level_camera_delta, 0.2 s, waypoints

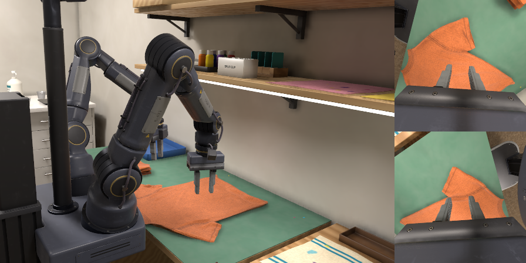R 39 456 1065, 0 100 0, -97 0 -25, 36. L -147 453 1384, 7 100 -2, 46 -2 89, 36. Base. Camera 615, 1 24 97, 100 -4 0

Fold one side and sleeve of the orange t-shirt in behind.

R510515495500513500500 L560510500497476491500 B500500500
